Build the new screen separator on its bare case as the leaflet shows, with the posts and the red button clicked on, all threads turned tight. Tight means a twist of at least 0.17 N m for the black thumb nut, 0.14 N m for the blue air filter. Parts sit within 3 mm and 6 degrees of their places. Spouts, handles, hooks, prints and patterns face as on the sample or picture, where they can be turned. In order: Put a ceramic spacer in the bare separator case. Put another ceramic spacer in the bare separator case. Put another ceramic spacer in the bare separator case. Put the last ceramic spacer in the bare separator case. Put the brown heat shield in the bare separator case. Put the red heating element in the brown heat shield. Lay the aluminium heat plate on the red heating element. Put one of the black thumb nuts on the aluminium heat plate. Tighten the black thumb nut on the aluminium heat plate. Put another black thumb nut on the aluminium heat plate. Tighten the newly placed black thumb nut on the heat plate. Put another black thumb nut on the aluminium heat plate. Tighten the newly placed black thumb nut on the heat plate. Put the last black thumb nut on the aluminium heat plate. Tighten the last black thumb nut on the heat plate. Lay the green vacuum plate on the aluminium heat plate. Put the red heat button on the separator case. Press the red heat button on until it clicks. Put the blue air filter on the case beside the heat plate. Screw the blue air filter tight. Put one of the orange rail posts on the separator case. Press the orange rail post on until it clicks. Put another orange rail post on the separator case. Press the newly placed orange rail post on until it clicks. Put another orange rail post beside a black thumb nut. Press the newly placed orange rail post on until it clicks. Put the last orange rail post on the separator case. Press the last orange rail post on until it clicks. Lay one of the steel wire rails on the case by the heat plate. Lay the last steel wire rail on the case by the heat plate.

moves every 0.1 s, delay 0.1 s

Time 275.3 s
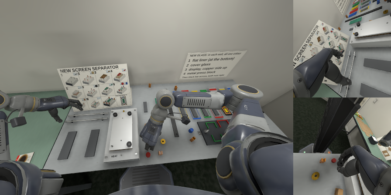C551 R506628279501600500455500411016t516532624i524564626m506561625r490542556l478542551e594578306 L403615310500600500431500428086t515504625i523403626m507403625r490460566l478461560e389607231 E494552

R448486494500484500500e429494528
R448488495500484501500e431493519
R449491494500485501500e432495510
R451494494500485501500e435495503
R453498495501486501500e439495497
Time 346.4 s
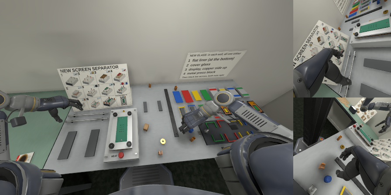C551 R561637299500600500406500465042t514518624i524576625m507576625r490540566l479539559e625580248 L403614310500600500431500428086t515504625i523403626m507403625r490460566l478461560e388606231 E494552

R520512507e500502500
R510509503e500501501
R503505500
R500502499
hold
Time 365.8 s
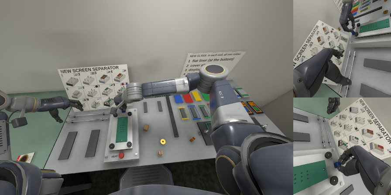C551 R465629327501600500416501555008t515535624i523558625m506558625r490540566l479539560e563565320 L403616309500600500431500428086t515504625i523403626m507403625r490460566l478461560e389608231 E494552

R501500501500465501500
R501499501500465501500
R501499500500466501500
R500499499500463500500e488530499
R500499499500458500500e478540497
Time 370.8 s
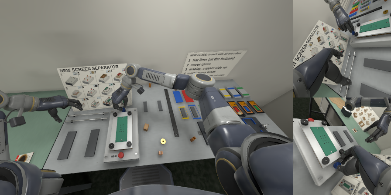C551 R465627328501600500419500442007t515535625i523558625m506558625r490540566l479539560e556575320 L403614309500600500431500428086t515504625i523403626m507403625r490460566l478461560e389606231 E494552

R501500499500460500500e452491496
R502503500501475500500
R502509499
R503509499500511500500
R503506501500527499500
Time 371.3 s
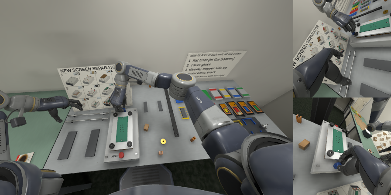C551 R465629328500600500464500407007t515535625i523558625m506556624r490540566l479539560e537573319 L403614309500600500431500428086t515504625i523403626m507403625r490460566l478461560e389607231 E494552

R503505501501541499500m500503502e545508503
R503505501501551499500m500502502e554505501
R504505500500551500500e551501498
R504505500500547500500e537489499
R503505500500543499500m500501503e526478500
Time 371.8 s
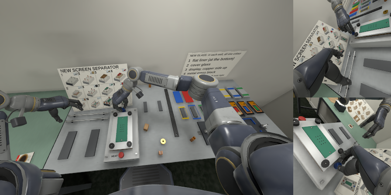C551 R465629328500600500408500461008t515535625i523558625m506560625r490540566l479539560e559576320 L403615310500600500431500428086t515504625i523403626m507403625r490460566l478461560e389607231 E494552

R502503499500538500500i500501501m500499501e515474501
R502503498500533500500
R502504498500531500500e499470502
R502504498500532500500m500498499e494469501
R503504498500532500500t502499500e490482501 Le499499499
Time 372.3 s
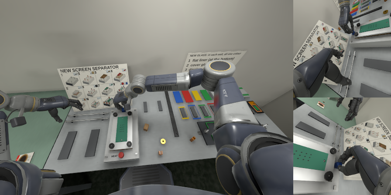C551 R465630328501600500402501520008t514536624i524558625m506560627r490540566l479539560e566561320 L403614310500600500431500428086t515504625i523403626m507403625r490460566l478461560e389607231 E494552

R503504498500532500500m500497499e488496502
R502504498500534500500m500497498e484503503
R502504498500542500500m500497498e474508503
R502504498500550500500m500497498e461512502
R501503498500554500500e452513500
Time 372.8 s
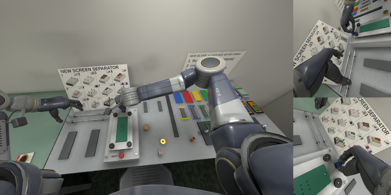C551 R464630328500600499442501582009t515535624i524558625m506560626r490540566l479539560e557557321 L403615310500600500431500428086t515504625i523403626m507403625r490460566l478461560e389606231 E494552

R501503498501554500500m500496499
R501503497501547500500i500502500m500496499e453513493
R501502497500538500500
R501498497500522500500t501501500
R501493497500508500500
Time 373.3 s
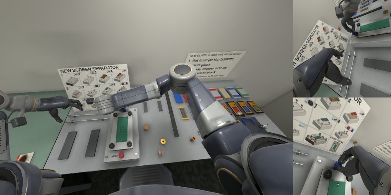C551 R465630328500600500522500598010t515535624i524559625m507559626r490540566l479539560e535564319 L403615310500600500431500428086t515504625i523403626m507403625r490460566l478461560e389607231 E494552

R501493498m499496498
Ri500499500
Rt499500500m500501500
Rm500503501
R501499500
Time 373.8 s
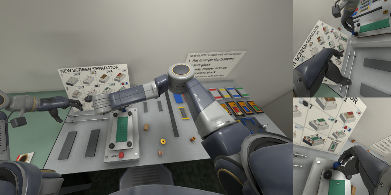C551 R465628327500600500525500597007t516535624i524559625m506556624r490540566l479539560e533564319 L403615310500600500431500428086t515504625i523403626m507403625r490460566l478461560e389607231 E494552

hold
hold
R501499500
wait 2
R501500499
hold
R501500499500492500500e506493502
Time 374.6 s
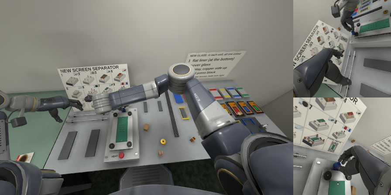C551 R465628328500600500525500597008t515535624i524559625m506558625r490540566l479539560e533564319 L403615310500600500431500428086t515504625i523403626m507403625r490460566l478461560e389607231 E494552

R501499499500477500500
R502499499500463500500
R502499499500453500500e544491506
R502499499500448501500
R502499499499448501500e549492500
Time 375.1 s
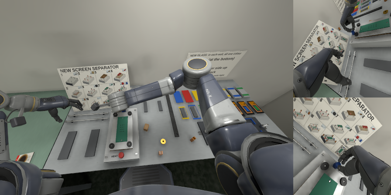C551 R465628328501600500465500594008t515535624i524559625m506558625r490540566l479539560e546559321 L403614310500600500431500428086t515504625i523403626m507403625r490460566l478461560e389607231 E494552

R502500499499452500500e536488497
R501499500500460501500e526489497
R500499500500467501500
R501499500500469501500
R502501500500469501500
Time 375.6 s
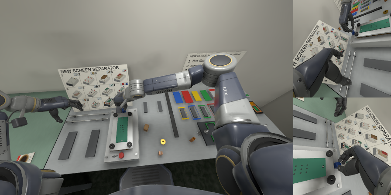C551 R465629328501600500409501542008t515535624i524559625m506558625r490540566l479539560e564555320 L403616309500600500431500428086t515504625i523403626m507403625r490460566l478461560e389607230 E494552

R501499501500469501500
R501499500500469500500
R500499499500467500500e497543498
R500499498500462500500e484553497
R501500499500457500500e472545496
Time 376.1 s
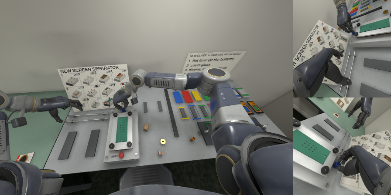C551 R465628328501600500401500483008t515535624i524559625m506558625r490540566l479539560e566568320 L403615309500600500431500428086t515504625i523403626m507403625r490460566l478461560e389606230 E494552

R501500500500453500500
R501501499501448500500
R501499499501451500500
R501499499500459500500
R501503499500473500500
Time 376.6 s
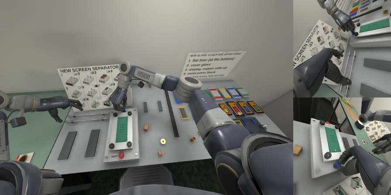C551 R465628328500600500450500413008t515535624i524559625m506558625r490540566l479539560e545578319 L403615309500600500431500428086t515504625i523403626m507403625r490460566l478461560e389606230 E494552

R502509499
R503508500501509500500e510502502
R503505501501526500500
R504505501501540499500
R503505501500550499500m501501502e552513499
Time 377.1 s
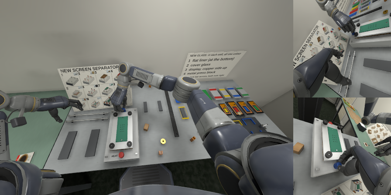C551 R464629328500600500443500418008t514535624i524559625m506558624r490540566l479539560e543578319 L403615310500600500431500428086t515504625i523403626m507403625r490460566l478461560e389607231 E494552

R503505501500552499500e550507497
R504505500500549500500e542502496
R504505500500545500500t501501500m500500502e532495497
R504506499500542499500e521494498
R503506499500540499500m500500502e512495499
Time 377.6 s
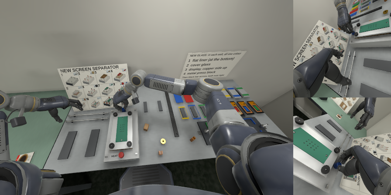C551 R464629329500600500400500492008t515535624i524559625m507559625r490540566l479539560e565579318 L403614310500600500431500428086t515504625i523403626m507403625r490460566l478461560e389606231 E494552

R504506498500539499500t501500500e504496500
R504506498499539499500m499501503e496499501
R503506498499540499500e488503502
R503506498500544499500e478508502
R503507497500549500500t499500500e466511501
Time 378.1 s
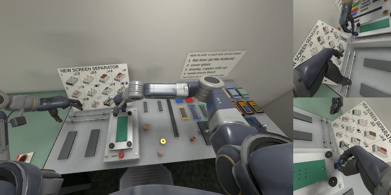C551 R464629329500600500421500561008t516535624i524559625m506557625r490540566l479539560e566577319 L403614310500600500431500428086t515504625i523403626m507403625r490460566l478461560e389606231 E494552

R502507497499552500500e456510500
R502506497499554500500e448510497
R502506497499552499500m501503502e448510494
R502506496499545500500m501504502e455509491
R501503496500532500500
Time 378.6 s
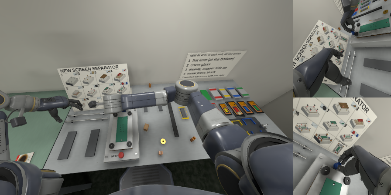C551 R465630328500600500504500600008t514536624i524559625m506558626r490540566l479539560e543581318 L403614310500600500431500428086t515504625i523403626m507403625r490460566l478461560e389606231 E494552

R501496498500516500500m500501500
R501493499500498500500i500499500
R501494499500480501500t501499500m500498499
R502497499500465501500m500498499e535494508
R502499499500453501500
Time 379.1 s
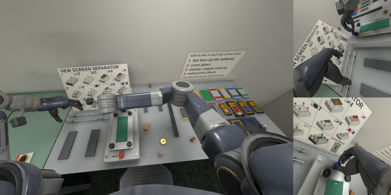C551 R465628328500600499504501600009t515535624i524558625m507560626r490540566l479539560e539582317 L403615310500600500431500428086t515504625i523403626m507403625r490460566l478461560e389606231 E494552

R502499499500447500500m500499499
R502499499500445500500
R501499499500448501500e543489499
R501499499500454501500e531469503
R501499500499459501500e519460504
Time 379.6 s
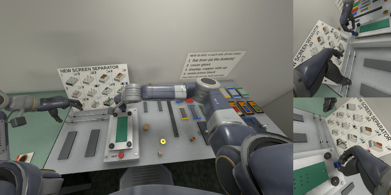C551 R465628327501600500420501560008t515535624i524558625m507558625r490540566l479539560e563579318 L403615309500600500431500428086t515504625i523403626m507403625r490460566l478461560e389606231 E494552

R501499500499462501500e509466503
R501498501499464501500
R501499502499466501500e498512499
R500499500500464501500
R500500499500461501500
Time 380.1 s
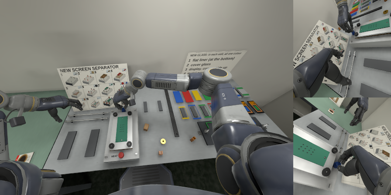C551 R465628328501600500400501495008t515535624i524558625m507558625r490540566l479539560e567569319 L403614309500600500431500428086t515504625i523403626m507403625r490460566l478461560e388607231 E494552

R501500499500458501500
R501499500500453500500e462506502
R500500499500448500500
R500499499500451501500
R501500499500460500500e452491496
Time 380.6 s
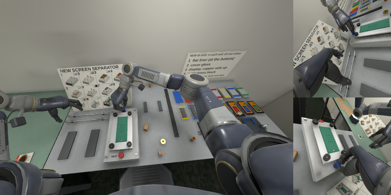C551 R465628328500600499439500421008t515535624i524558625m507558625r490540566l479539560e550575320 L403615309500600500431500428086t515504625i523403626m507403625r490460566l478461560e389606230 E494552

R501504499501475500500
R502509499501491500500
R503508500501511500500
R503506501501528499500
R504506502500541499500t500501500m500502502e546508503
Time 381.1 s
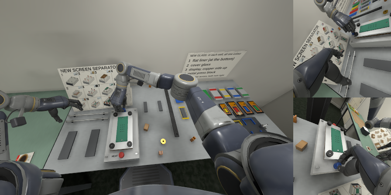C551 R465629328499600500454500411008t515535624i524558625m507557624r490540566l479539560e540574319 L403614310500600500431500428086t515504625i523403626m507403625r490460566l478461560e389606231 E494552

R504505502500551499500e553504501
R504505501501551499500e550501498
R503505500501547500500m500501502e538487499
R503505500500543500500e527470501
R504506500500537499500t501500501m499501503e515469501
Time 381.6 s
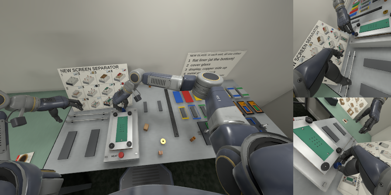C551 R464629328500600500403500477008t514535624i524558625m507558624r490540566l479539560e563573320 L403614310500600500431500428086t515504625i523403626m507403625r490460566l478461560e389607231 E494552

R503504499500531500500e505472501
R502504498500529500500e499468501
R502504498500529500500m500499499e490468501
R502504498499529500500t502499500m500498499e488474500
R503504498499529500500m501498499e488488501
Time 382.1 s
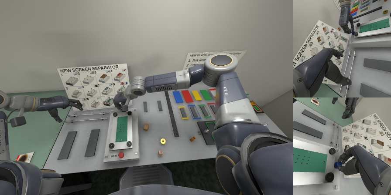C551 R465630328501600500404501529008t514536625i524558626m506560627r490540566l479539560e564555321 L403614310500600500431500428086t515504625i523403626m507403625r490460566l478461560e388606231 E494552

R503504498500530500500m501498499e488502502
R502504498500535500500t502499500e482508503
R502504497500544500500t502499500e468509502
R501504498501551500500m500498498e457510501
R501504498501555500500e449514498
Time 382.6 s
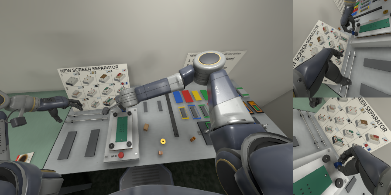C551 R465630328501600499441501580008t515535624i524558625m507559626r490540566l479539560e554554321 L403615310500600500431500428086t515504625i523403626m507403625r490460566l478461560e388607231 E494552

R501504498500552500500i499501500e451513495
R501503497500545500500m500498499e458514493
R501501497500532500500
R501495498500515500500
R501492498
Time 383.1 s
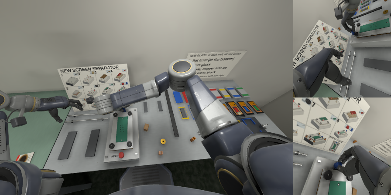C551 R465630328501600499523500597009t515535624i523559625m507559625r490540566l479539560e533560319 L403615310500600500431500428086t515504625i523403626m507403625r490460566l478461560e389606231 E494552

R501494498501501501500t501501500i501500500m499497499
Rt499501500m500501501
hold
hold
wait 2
R501500499
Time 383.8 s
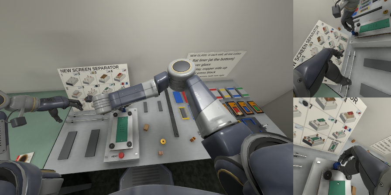C551 R465628328500600500525500597008t515536624i524559625m507558625r490540566l479539560e532560319 L403615310500600500431500428086t515504625i523403626m507403625r490460566l478461560e389607231 E494552

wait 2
R501500499500485500500e512494503
R501500499500469500500
R502499500500457500500e541489507
R502499500500449500500e548489505
R502499499499448500500
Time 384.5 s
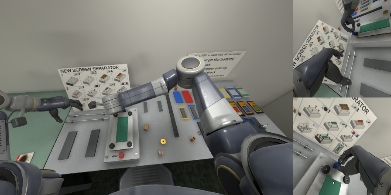C551 R465629328501600500485500599008t515536624i524559625m507558625r490540566l479539560e543556321 L403615310500600500431500428086t515504625i523403626m507403625r490460566l478461560e389607231 E494552

R501499498499449501500e545493499
R501499499500456501500e531487497
R501499500500465501500e519488497
R501499500499470501500
R501499500500471501500
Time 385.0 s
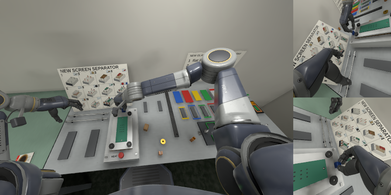C551 R465629327501600500415501553008t515536624i524559625m507558625r490540566l479539560e561551320 L403615309500600500431500428086t515504625i523403626m507403625r490460566l478461560e389607231 E494552

R501499500500471501500
R501499500500471500500
R501499500500470500500e505541500
R501499499500467500500e497550499
R501500499500461500500
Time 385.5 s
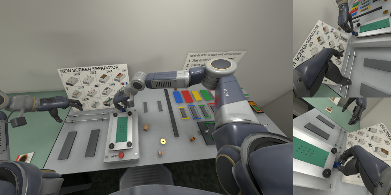C551 R465628328501600500400501501008t515536624i524559625m507558625r490540566l479539560e566562320 L403615309500600500431500428086t515504625i523403626m507403625r490460566l478461560e389607231 E494552

R501500499500456501500
R500500499501451501500
R500500499501447500500e446500501
R501499499500452500500
R501499500500461500500
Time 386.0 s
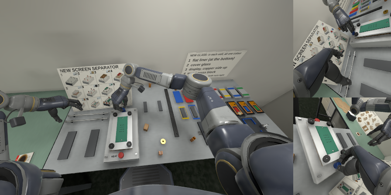C551 R465628328500600500433500425008t515536624i524559625m507558625r490540566l479539560e549574320 L403614309500600500431500428086t515504625i523403626m507403625r490460566l478461560e389606231 E494552

R502505499501477500500
R502509499501493500500
R503508500500512500500e512503502
R503506501501529499500
R504506502501543498500m500502502
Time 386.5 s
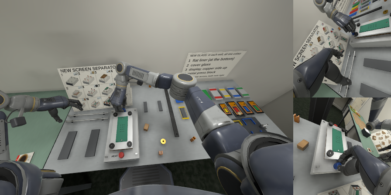C551 R465629328499600499463499407008t515535624i524559625m507557624r490540566l479539560e540574319 L403614310500600500431500428086t515504625i523403626m507403625r490460566l478461560e389606231 E494552

R504506501501551499500e554507500
R503504500500550500500i500499500e549498498
R502504499500546500500t501498501e536484499
R502504499500542500500e525476500
R503504499500537500500t502497501m499498500e514472501
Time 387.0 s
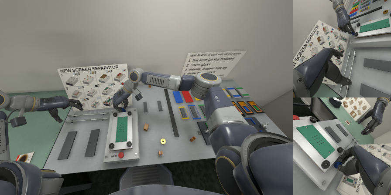C551 R464630328501600500404501471008t514537624i524559626m507560626r490540566l479539560e563572320 L403614310500600500431500428086t515504625i523403626m507403625r490460566l478461560e389607231 E494552

R503504498500532500500i499499500m499497499
R503504498500530500500t502497501e496468501
R503504498500530500500t502497501i499498500e491469501
R503504498500530500500i499498499e488479501
R503504497500530500500e488493501
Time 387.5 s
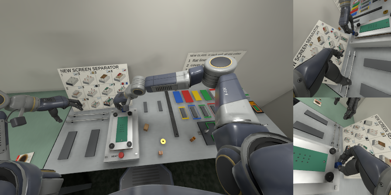C551 R465631328501600500405501531008t514535624i524558626m506559626r490540566l479539560e564556320 L403615310500600500431500428086t515504625i523403626m507403625r490460566l478461560e389607231 E494552

R503504498500531500500t503498500e487503502
R503504499500538500500t504499500m501496498e477508502
R503504499500547500500t503501500e465510502
R503503498500553500500i500501500e454512500
R502503498500556500500t501504499
